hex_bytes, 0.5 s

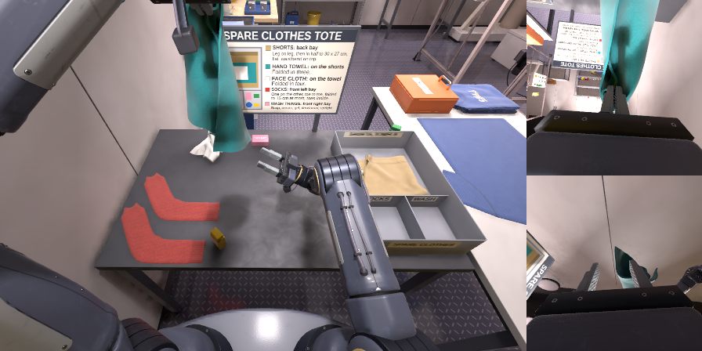R -2 549 559, -89 -42 16, -17 0 -98, 55. L -100 108 475, 0 53 85, -100 0 0, 3. Base. Head 0 49. Camera 784, 0 75 66, 100 0 0

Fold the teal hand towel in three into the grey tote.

7F87FF8067EB7EA8097F48017FF7FC800800800FDE800800800800800
